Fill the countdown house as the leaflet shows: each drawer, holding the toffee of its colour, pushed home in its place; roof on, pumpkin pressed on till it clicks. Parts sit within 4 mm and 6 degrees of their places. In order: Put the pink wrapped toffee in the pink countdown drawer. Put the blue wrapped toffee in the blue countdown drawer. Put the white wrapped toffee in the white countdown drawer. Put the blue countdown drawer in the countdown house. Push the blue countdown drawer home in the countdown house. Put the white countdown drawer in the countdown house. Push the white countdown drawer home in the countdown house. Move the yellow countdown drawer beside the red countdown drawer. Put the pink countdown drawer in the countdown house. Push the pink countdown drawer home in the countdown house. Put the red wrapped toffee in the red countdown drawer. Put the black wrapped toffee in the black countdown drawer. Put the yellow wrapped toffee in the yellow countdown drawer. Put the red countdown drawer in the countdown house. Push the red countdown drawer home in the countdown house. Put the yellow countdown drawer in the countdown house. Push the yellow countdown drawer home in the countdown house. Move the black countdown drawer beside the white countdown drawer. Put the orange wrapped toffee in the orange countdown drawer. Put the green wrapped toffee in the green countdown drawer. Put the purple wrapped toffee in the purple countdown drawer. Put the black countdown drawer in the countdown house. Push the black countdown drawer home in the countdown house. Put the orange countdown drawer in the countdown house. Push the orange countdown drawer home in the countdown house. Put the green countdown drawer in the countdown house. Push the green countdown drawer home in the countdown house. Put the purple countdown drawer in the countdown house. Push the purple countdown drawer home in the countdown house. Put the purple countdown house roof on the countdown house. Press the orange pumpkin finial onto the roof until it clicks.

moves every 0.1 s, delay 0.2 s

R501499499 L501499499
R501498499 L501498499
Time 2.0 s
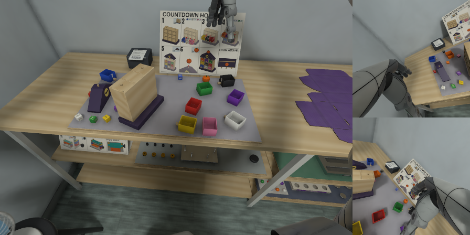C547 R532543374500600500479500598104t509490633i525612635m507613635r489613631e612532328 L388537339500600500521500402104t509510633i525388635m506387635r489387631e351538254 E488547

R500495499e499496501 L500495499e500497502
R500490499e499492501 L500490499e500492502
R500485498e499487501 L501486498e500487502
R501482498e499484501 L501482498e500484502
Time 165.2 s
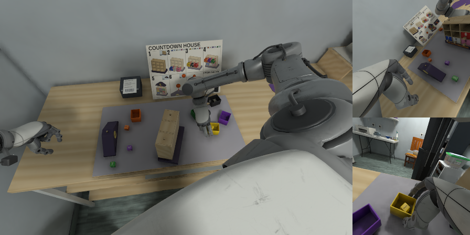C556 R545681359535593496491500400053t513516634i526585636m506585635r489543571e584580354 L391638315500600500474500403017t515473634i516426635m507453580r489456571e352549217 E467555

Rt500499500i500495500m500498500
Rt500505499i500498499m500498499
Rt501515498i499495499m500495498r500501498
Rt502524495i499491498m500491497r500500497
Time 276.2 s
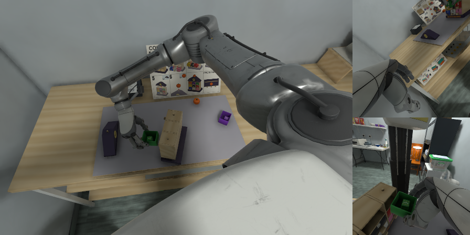C555 R471652330547588495490500401045t514520634i526581635m507581635r489546561e522566363 L341655253500600500488500401060t512487634i526412636m507411636r489457571e360549167 E467555

Rt500523495
Rt500523495
Rt500523495
Rt500523495
R503501501497501499500t500523495
R506501502494502499500t499523495
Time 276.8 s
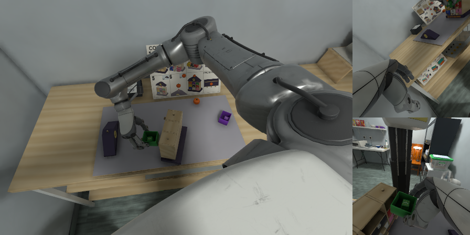C555 R471652330548587495490500401045t514520634i526581635m507581635r489546561e521567363 L341655253500600500488500401060t512487634i526412636m507411636r489457571e360549167 E467555

R507501501t499523495
R507501499t499523495
R505502497t499523495
R503504497t499523495
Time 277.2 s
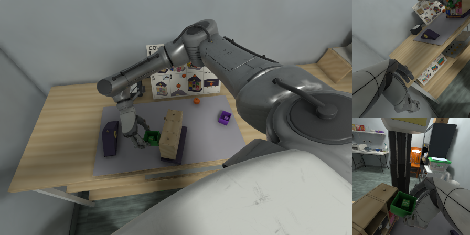C555 R472652330549587490488495401045t514520634i526581635m507581635r489546561e523569363 L341655253500600500488500401060t512487634i526412636m507411636r489457571e360549168 E467555

R503502498500500501500t499523495
R506499499500501503500t499523495
R509497499500502505500t499523495
R510495499500502506500t499523495
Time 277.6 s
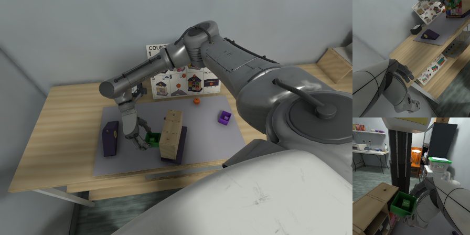C555 R474654329548587489488495401045t514520634i525581635m507581635r489546561e524569363 L341655253500600500488500401060t512487634i526412636m507411636r489457571e360549168 E467555

R511495500501503506500t499523495
R512496501501504505500t499523495
R512496501500504505500t499523495
R511496500500504504500t499523495e516493503
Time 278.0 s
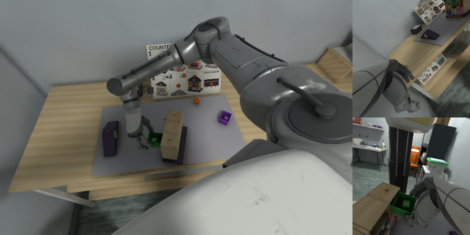C555 R476653329541591489485494401045t514520634i525581635m507581635r489546561e532567365 L341655253500600500488500401060t512487634i526412636m507411636r489457571e360549167 E467555

R508498500t499523495
Rt499523495
R502500500500500500500t499523495
Rt499523495
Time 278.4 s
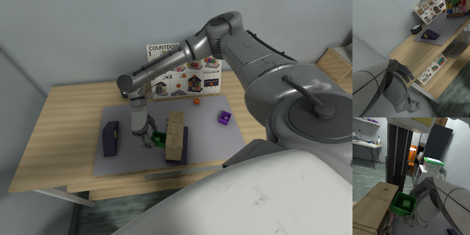C555 R480652329535593487480494402045t514520634i525581635m507581635r489546561e539565367 L341655253500600500488500401060t512487634i526412636m507411636r489457571e360549168 E467555

Rt499523495
Rt499523495
R502499500t499523495
R500500500t499523495
R497500499500498499500t498523495
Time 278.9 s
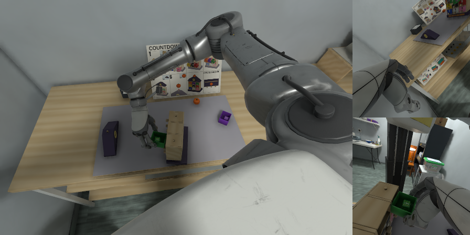C555 R480652329535593487480494402045t514520634i525581635m507581635r489546561e539565366 L341655253500600500488500401060t512487634i526412636m507411636r489457571e360549168 E467555

R495500497500495497500t498523495
R495500494500492495500t498523495
R495501491499489492500t498523495
R496502491500489492500t498523495
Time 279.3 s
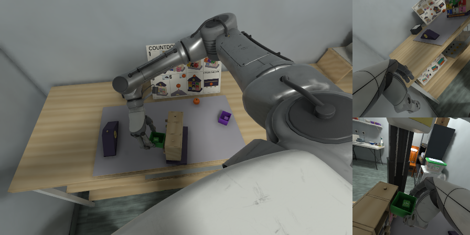C555 R478652329539592489485494401045t514520634i525581635m507581635r489546561e535566366 L341655253500600500488500401060t512487634i526412636m507411636r489457571e360549167 E467555

R497501493500491494500t498523495
R500500496500495497500t498523495
R502499498500498499500t498523495
Rt498523495
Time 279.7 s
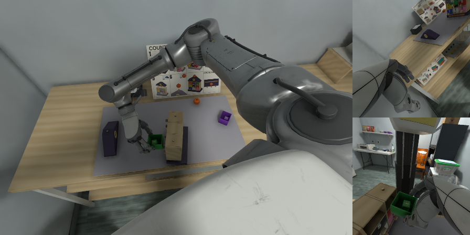C555 R476653326549587494498494400045t514520634i525581635m507581635r489546561e524568363 L341655253500600500488500401060t512487634i526412636m507411636r489457571e361549168 E467555

Rt498524495
R501500499t498524495
Rt498523495
Rt498524495
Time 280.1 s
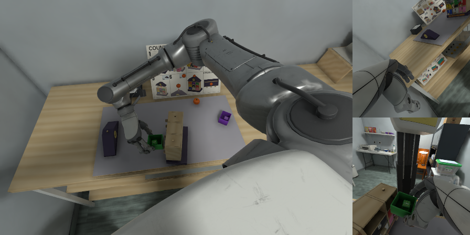C555 R476652325549587495499494400045t514520634i525581635m507581635r489546561e522568363 L341655253500600500488500401060t512487634i526412636m507411636r489457571e360549168 E467555

Rt498524495
Rt498524495
R503499500t498524495
Rt498524495
Rt498524494
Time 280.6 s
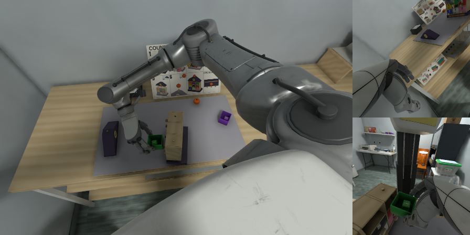C555 R476653325549587495499494400045t514520634i525581635m507581635r489546561e523568363 L341655253500600500488500401060t512487634i526412636m507411636r489457571e360549168 E467555

Rt498524494m500490498
Rt498524494
R502499499501500499500t498523495
R503499499504499498500t498523495m499489497
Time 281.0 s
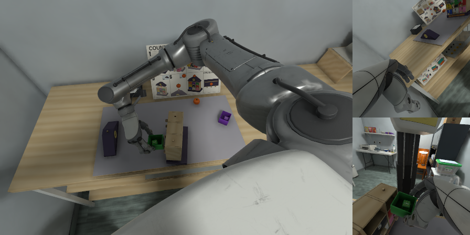C555 R477653325549587495499494400045t514520634i526581635m507581635r489546561e523568363 L341655253500600500488500401060t512487634i526412636m507411636r489457571e360549168 E467555

R504498498506498498500t498523495
R505498498504498498500t498523495
R506500498t498523494
R505505498t498523494
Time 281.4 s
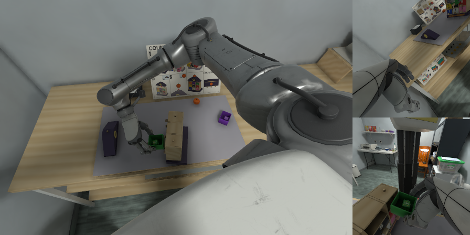C555 R477652325551586500501499400045t514520634i526581635m507581636r489546561e522567363 L341655253500600500488500401060t512487634i526412636m507411636r489457571e360549167 E467555

R504508497500500501500t497523494
R504505497500501502500t497523495
R506499498500501503500t497523495
R508496499500502505500t497523495e511494504
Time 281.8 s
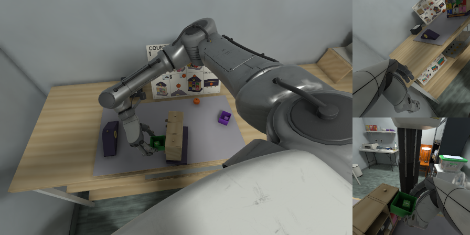C555 R479654324552585501501500400045t514520634i526581635m507581635r489546561e522568363 L341655253500600500488500401060t512487634i526412636m507411636r489457571e360549168 E467555

R509495500500503506500t497524494
R511494501500504506500t497524494
R511495502500504506500t497524494
R511496502500504506500t497524494
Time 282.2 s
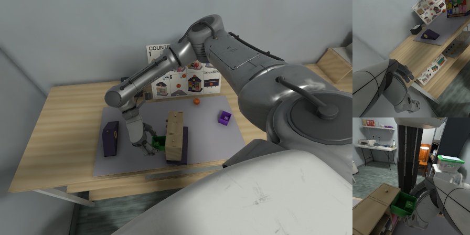C555 R481654324547588500499500400045t513519634i526580635m507581635r489546561e528566365 L341655253500600500488500401060t512487634i526412636m507411636r489457571e360549167 E467555

R510497501500503504500t497524494
R506498501500502502500t497524495
Rt497524495
Rt497524495
